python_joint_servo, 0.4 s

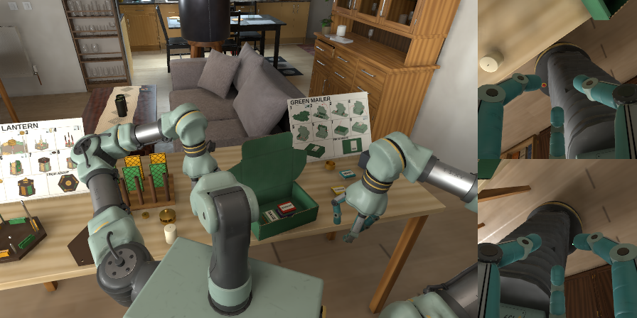R joints 123 51 -94 122 -92 106 -21, 368 -186 1038, 0 17 -98, -50 -85 -15, 44, tips 0 -30 147, 26 15 147, -26 15 146. L joints 105 52 -73 123 -106 124 -26, 367 204 1027, 0 -17 -99, 50 -85 14, 44, tips 0 30 146, 26 -15 147, -27 -15 147. Torso joints 262. Base. Camera -230 -99 1605, 78 27 -56, 34 -94 1
right.servo_j([2.142, 0.884, -1.644, 2.127, -1.603, 1.846, -0.368])
right.gripper.move(0.044)
right.move_thumb(0.000, -0.030, 0.147)
right.move_index(0.026, 0.015, 0.147)
right.move_middle(-0.026, 0.015, 0.146)
left.servo_j([1.833, 0.911, -1.266, 2.142, -1.852, 2.158, -0.455])
left.gripper.move(0.044)
left.move_thumb(0.000, 0.030, 0.146)
left.move_index(0.026, -0.015, 0.147)
left.move_middle(-0.027, -0.015, 0.147)
torso.move(0.262)
base.move(0.000, 0.000, 0.000)

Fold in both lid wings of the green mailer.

right.servo_j([2.141, 0.884, -1.645, 2.125, -1.604, 1.846, -0.369])
right.move_index(0.026, 0.016, 0.147)
right.move_middle(-0.026, 0.016, 0.147)
left.servo_j([1.833, 0.910, -1.267, 2.140, -1.853, 2.159, -0.457])
left.move_middle(-0.026, -0.015, 0.146)
base.move(0.040, -0.120, 0.236)
